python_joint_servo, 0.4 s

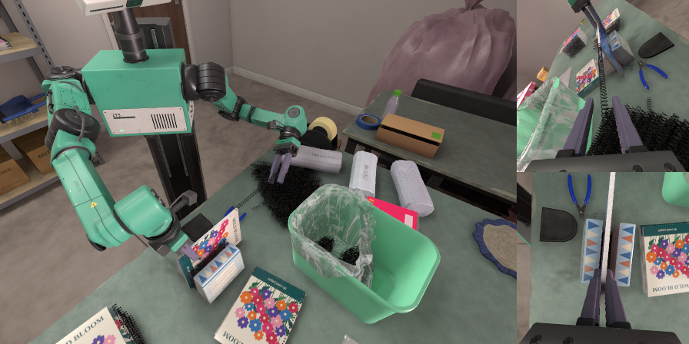R joints 92 -17 -127 21 -39 79 -102, 492 135 125, -13 21 -97, 73 68 5, 6. L joints -45 8 65 113 -76 81 -119, 272 381 144, 79 -40 -47, -61 -55 -57, 31. Torso joints 714. Camera 832 251 708, -73 10 -68, 12 99 1
right.servo_j([1.609, -0.299, -2.212, 0.371, -0.683, 1.376, -1.776])
right.gripper.move(0.006)
left.servo_j([-0.787, 0.147, 1.139, 1.976, -1.318, 1.418, -2.083])
left.gripper.move(0.031)
torso.move(0.714)

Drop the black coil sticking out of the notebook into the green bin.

right.servo_j([1.597, -0.308, -2.218, 0.352, -0.683, 1.380, -1.780])
right.gripper.move(0.004)
left.servo_j([-0.771, 0.147, 1.141, 1.937, -1.288, 1.439, -2.134])
left.gripper.move(0.021)
